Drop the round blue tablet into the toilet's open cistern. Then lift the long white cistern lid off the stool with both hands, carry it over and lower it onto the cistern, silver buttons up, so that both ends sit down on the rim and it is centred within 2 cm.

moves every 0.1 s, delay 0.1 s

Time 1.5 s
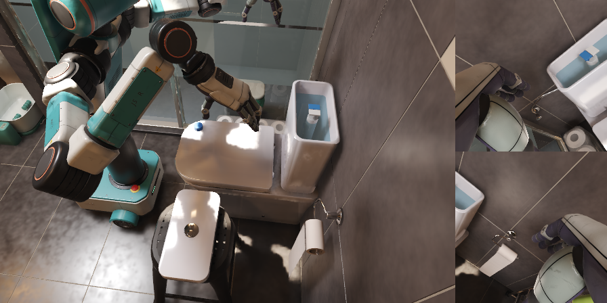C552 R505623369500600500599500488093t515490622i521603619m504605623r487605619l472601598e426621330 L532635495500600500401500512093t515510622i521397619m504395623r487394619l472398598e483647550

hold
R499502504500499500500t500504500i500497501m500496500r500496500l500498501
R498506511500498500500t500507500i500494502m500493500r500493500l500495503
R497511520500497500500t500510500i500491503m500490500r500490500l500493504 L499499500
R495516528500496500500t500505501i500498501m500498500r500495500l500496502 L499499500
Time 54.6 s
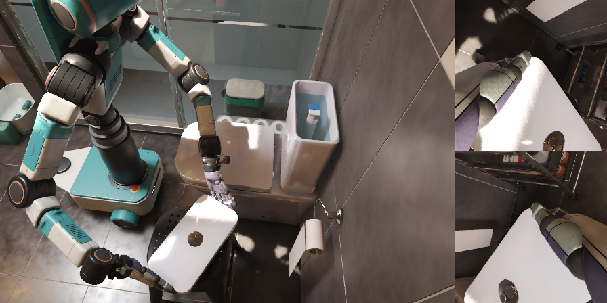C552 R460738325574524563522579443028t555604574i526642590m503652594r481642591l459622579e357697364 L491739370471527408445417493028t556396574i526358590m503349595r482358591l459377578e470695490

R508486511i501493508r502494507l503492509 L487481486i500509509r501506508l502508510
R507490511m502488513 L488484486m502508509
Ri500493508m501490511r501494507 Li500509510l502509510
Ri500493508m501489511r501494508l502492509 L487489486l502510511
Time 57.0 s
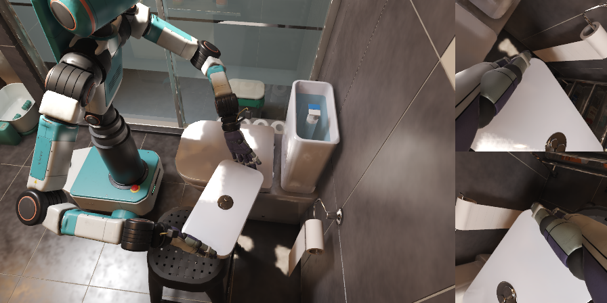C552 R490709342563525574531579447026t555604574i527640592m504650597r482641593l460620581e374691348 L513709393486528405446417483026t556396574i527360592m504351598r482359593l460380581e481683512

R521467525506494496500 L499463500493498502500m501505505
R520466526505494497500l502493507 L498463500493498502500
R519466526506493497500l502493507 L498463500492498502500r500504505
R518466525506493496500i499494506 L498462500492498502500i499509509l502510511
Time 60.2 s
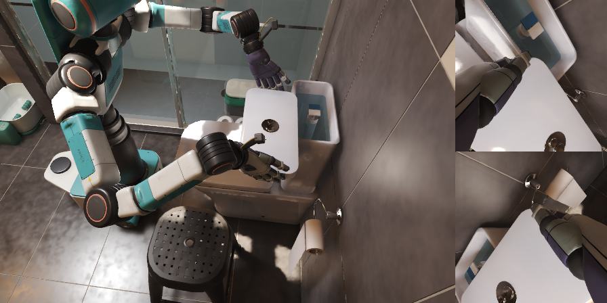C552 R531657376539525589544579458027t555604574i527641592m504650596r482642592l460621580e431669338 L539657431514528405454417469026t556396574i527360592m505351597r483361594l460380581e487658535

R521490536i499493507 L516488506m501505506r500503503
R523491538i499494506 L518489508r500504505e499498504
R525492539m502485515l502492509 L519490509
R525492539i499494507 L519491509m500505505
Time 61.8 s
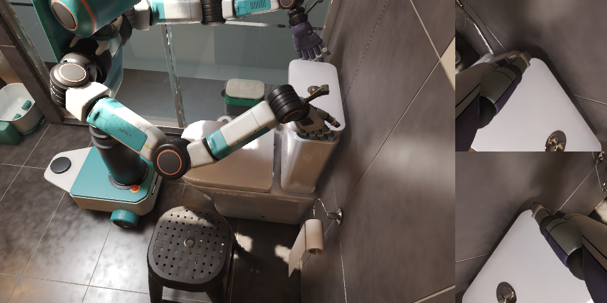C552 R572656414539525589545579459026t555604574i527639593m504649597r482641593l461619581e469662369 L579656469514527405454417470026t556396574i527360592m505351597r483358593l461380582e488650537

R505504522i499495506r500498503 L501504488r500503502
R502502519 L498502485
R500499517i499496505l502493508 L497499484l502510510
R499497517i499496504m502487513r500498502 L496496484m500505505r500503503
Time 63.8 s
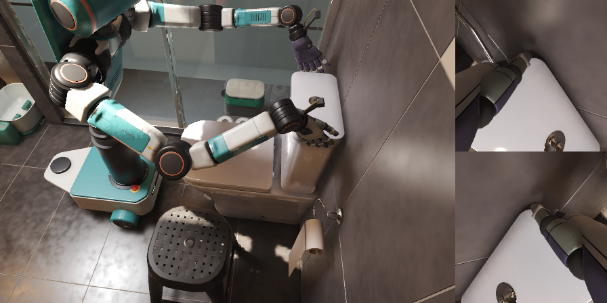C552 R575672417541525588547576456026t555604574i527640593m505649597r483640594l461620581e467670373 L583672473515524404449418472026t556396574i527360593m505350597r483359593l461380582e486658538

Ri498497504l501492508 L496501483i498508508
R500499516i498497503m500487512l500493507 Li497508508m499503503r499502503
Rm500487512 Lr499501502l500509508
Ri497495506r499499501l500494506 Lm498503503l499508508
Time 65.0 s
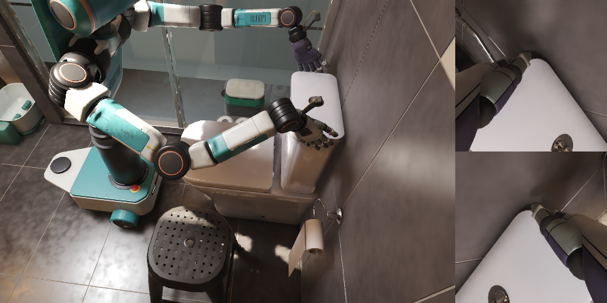C552 R575674417540531586548573452021t555604574i526637596m505643603r481641593l460615587e467669372 L583675473514530406448421467024t556396574i526363595m503353600r482362597l460386587e486657537

R498496490490499501500i501502498r501501499l500505495 L500497511509500500500i498502502r501497496l500494494
R498485491491500501500i502501499m500507494l500505495 L500486509509500499500i502495495m500499499
R499473497i502501499m501509492 L500474504i503493493l500495495
R498466502i501501499m501509491 L498466499i503494494
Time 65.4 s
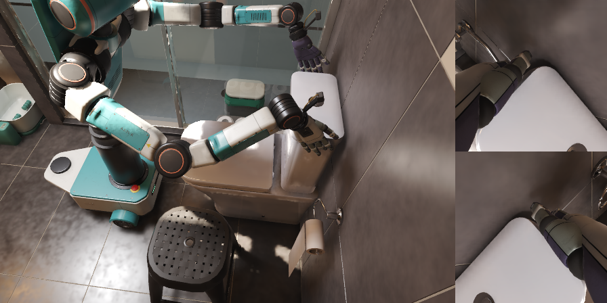C552 R574674413538543582547567443020t555604574i525639594m503639608r482642592l460619582e468665371 L583674477514542410447427457023t556396574i523366599m504350597r482359593l460382584e487654538

R497464506m501507493l500501499 L495463495
R495464509 L493463493
R494465512 L491465491i501499499e503483500
R493469512i500501500 L490469489e502484501
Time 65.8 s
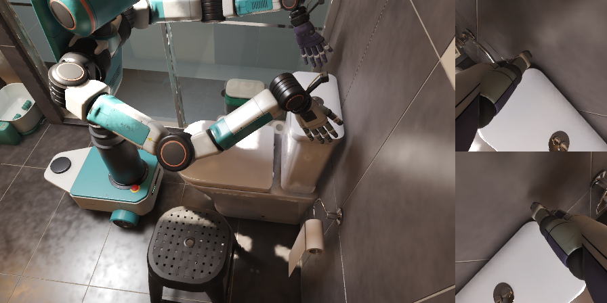C552 R573659416538543582547567443026t555604574i526640593m504649598r482642592l460621581e471658372 L582659476514543411447427457026t556396574i526360593m504350597r483359593l460380581e488647537

R494474511m500501499l500499500 L491474491
R495480509m500499500 L494480493
R497486506m500499500 L496486495i500501500
R498492503i500500499e501493499 L497491497
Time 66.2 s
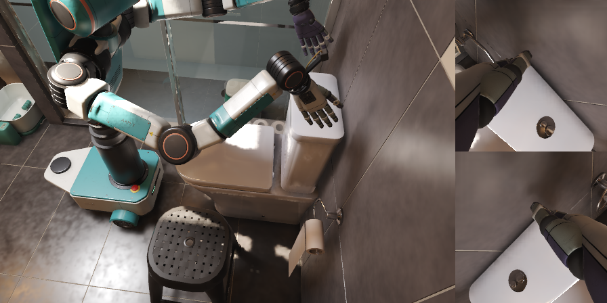C552 R570647420538543582547567443027t555604574i526640592m505650597r482642592l460620581e473653373 L578648472514543411447427457027t556396574i527359592m504350597r483359593l460380581e489642537

Rm500501500l500499501 L498496498
R499498500l500499502
Li500500501
Ri500499500
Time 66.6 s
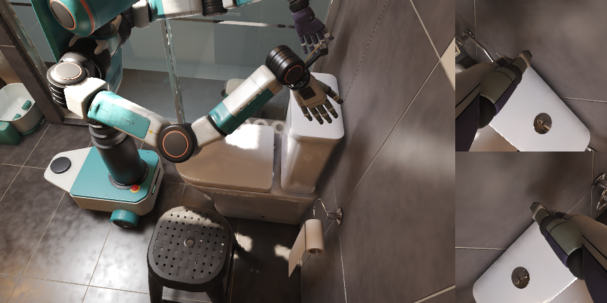C552 R570645421538543582547567443027t555604574i527641592m505650597r482642592l460619582e473651373 L577646470514543411447427457026t556396574i527360592m504350597r483359593l460380581e489641537

Rm500500499l500501499 Li500499500
hold
R499499500m500501499 L499499500
Ri500500501
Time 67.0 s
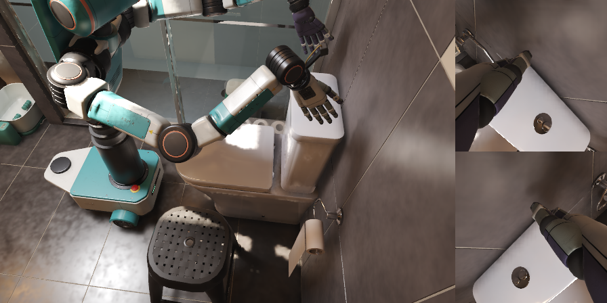C552 R570645421538543582547567443026t555604574i526640592m505650596r482642592l460620582e473651373 L577646470514543411447427457027t556396574i527359592m504350597r483359593l460380581e489641537

Li500500499
Ri500501500
hold
hold
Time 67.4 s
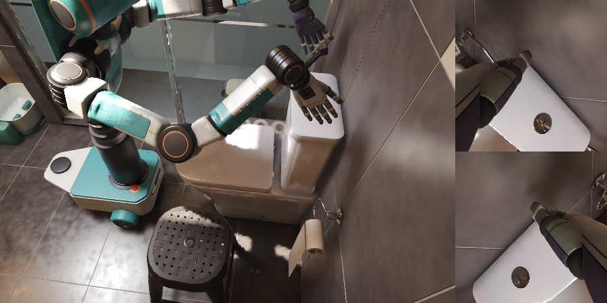C552 R570645421538543582547567443027t555604574i526640592m505651596r482642592l460620581e473651373 L577646470514543411447427457027t556396574i527359591m504350597r483359593l460380581e489641537

hold
Ri500500499
hold
hold
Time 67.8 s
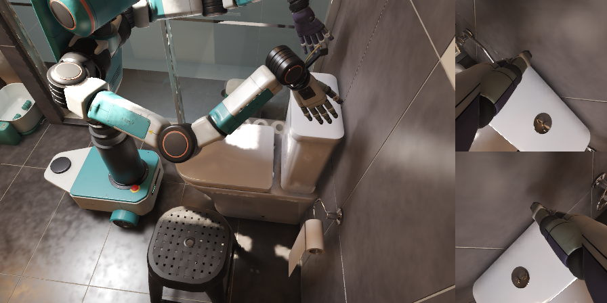C552 R570645421538543582547567443027t555604574i527641592m505651596r482642592l460620581e473651373 L577646470514543411447427457027t556396574i527359591m504350597r483359593l460380581e489641537

hold
hold
hold
hold
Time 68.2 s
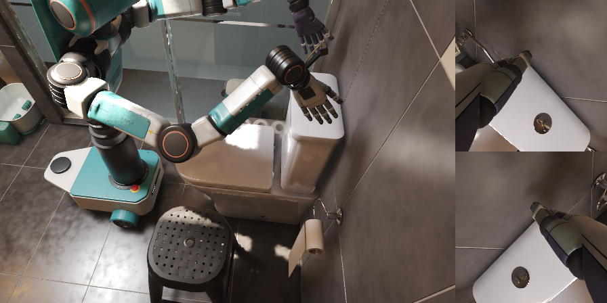C552 R570645421538543582547567443027t555604574i527641591m505651596r482642592l460620581e473651373 L577646470514543411447427457027t556396574i527359591m504350597r483359593l460380581e489641537

done
